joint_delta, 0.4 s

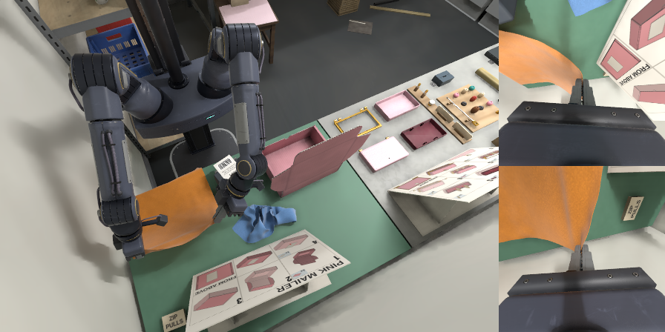R joints -22 51 -46 81 3 38 -99, 604 -327 959, 24 -25 -94, 97 1 25, 2. L joints -22 58 -14 74 46 41 66, 609 -71 971, 19 -64 -74, 97 1 24, 2. Torso joints 563. Base. Camera 855 -50 1754, -42 17 -89, 42 91 -3

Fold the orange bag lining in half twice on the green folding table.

R500500500501500499500498 L500500500501500499499498 B500500500
